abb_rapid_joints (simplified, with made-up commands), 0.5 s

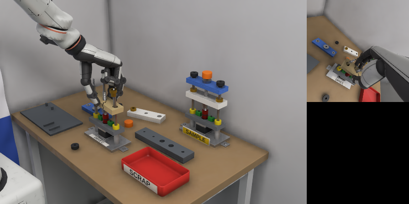R joints -20 3 131 -65 30 64, 549 99 153, -2 -14 -99, 99 -12 -1, 37, tips 21 38 176, 34 97 178, 9 97 177, -15 61 79, -31 60 72. Torso joints 531. Base. Camera -166 -754 651, 67 61 -42, 66 -75 -1
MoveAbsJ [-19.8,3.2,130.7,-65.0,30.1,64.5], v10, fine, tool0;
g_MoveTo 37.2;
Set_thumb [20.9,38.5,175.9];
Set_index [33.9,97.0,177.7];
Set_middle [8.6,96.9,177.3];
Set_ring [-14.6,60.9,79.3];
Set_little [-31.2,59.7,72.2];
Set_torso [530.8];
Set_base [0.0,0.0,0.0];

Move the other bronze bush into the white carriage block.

MoveAbsJ [-19.8,3.3,130.7,-64.9,29.9,64.5], v10, fine, tool0;
g_MoveTo 43.5;
Set_thumb [20.9,35.6,176.3];
Set_index [33.9,100.5,177.9];
Set_middle [8.7,100.4,177.5];
Set_ring [-15.0,61.1,79.0];
Set_little [-30.2,59.0,72.6];
Set_base [-0.1,0.0,0.0];
